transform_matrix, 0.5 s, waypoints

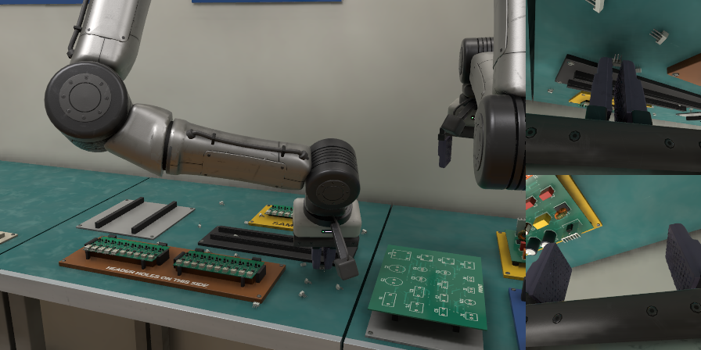R 215 -239 953, 13 -4 -99, 26 97 0, 94. L 26 -17 830, 41 14 -90, -31 95 0, 7. Base. Camera -724 -172 1186, 91 31 -28, 32 -95 0
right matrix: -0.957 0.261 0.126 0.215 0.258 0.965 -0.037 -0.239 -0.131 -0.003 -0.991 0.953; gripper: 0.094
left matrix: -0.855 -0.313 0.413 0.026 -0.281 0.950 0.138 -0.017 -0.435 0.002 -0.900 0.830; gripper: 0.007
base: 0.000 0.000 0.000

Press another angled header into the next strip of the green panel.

right matrix: -0.958 0.259 0.127 0.215 0.257 0.966 -0.035 -0.239 -0.131 -0.001 -0.991 0.953
left matrix: -0.927 -0.218 0.305 0.005 -0.206 0.976 0.069 0.074 -0.312 0.001 -0.950 0.858; gripper: 0.005
